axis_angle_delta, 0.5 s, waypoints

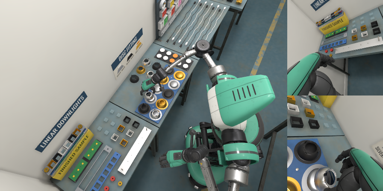R 556 -278 68, 0 -1 -100, 99 17 -1, 49, tips 15 3 124, 15 91 125, 7 43 74, -10 41 66, -22 39 60. L 413 220 237, 0 0 -100, -100 0 0, 96, tips 15 12 123, 21 -106 124, 4 -106 125, -13 -107 122, -28 -104 102. Base. Camera 488 451 1318, 7 -49 -87, -100 -2 -7

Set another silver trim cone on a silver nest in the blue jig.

right position: 0.1 -0.5 1.1; rotation: 0.34 0.16 0.93 20.2; gripper: 4.9; thumb: 0.0 0.0 0.0; index: 0.0 0.0 0.0; middle: 0.0 0.0 0.0; ring: 0.0 0.0 0.0; little: 0.0 0.0 -0.1
base: 0.0 0.0 0.0
